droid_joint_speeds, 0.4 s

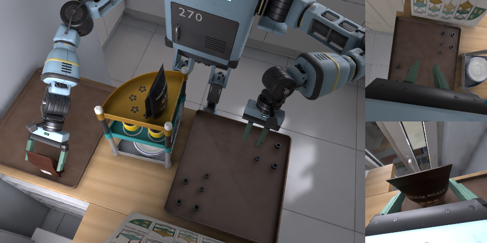R joints 84 31 -103 49 58 -20 44, 744 -327 960, 81 5 -59, 6 -100 0, 110. L joints 117 63 -107 119 77 -73 58, 459 304 1113, 42 1 -91, -1 -100 -1, 34. Torso joints 520. Base. Camera 912 201 1931, -46 -13 -88, -37 93 5

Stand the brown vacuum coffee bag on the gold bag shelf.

[-0.01, -0.07, -0.02, -0.13, 0.17, 0.05, -0.15, 0.00, 0.00, 0.00, 0.00, 0.00, 0.00, 0.00, 0.00, 0.69, 0.000, 0.000, 0.000, 0.000]
